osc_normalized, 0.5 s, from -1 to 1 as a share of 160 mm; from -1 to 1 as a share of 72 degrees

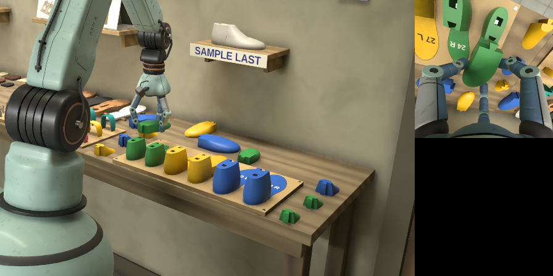R 413 132 90, -1 2 -100, 21 98 1, 58, tips 0 -40 147, 31 17 146, -31 18 146. Base. Camera -596 -747 552, 77 53 -35, 57 -82 3

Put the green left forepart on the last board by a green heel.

[-0.014, -0.011, -0.054, -0.001, -0.006, -0.016, 0.39, 0.000, 0.000, 0.000, 0.000, 0.000, 0.000, 0.000, 0.000, 0.000, 0.000, 0.000, 0.000]
